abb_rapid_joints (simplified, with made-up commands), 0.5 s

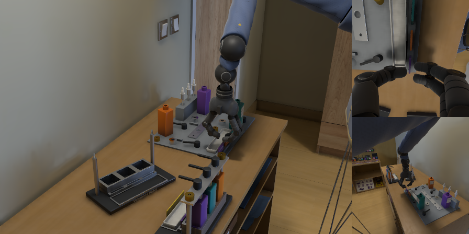R joints 115 6 -122 113 -54 12 24, 615 101 74, 0 0 -100, -99 17 0, 14, tips 0 -19 158, 15 17 160, -15 17 160. Torso joints 625. Base. Camera 366 1506 841, 27 -86 -43, -95 -30 1
MoveAbsJ [114.9,5.6,-122.1,113.0,-54.1,12.2,23.7], v10, fine, tool0;
g_MoveTo 13.5;
Set_thumb [0.0,-18.8,158.2];
Set_index [15.2,17.2,159.9];
Set_middle [-15.2,17.2,159.9];
Set_torso [624.9];
Set_base [0.0,0.0,0.0];

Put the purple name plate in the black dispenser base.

MoveAbsJ [114.3,5.5,-122.5,112.8,-53.8,11.6,22.8], v20, fine, tool0;
Set_thumb [0.0,-18.6,157.5];
Set_index [15.2,17.5,160.1];
Set_middle [-15.2,17.5,160.1];
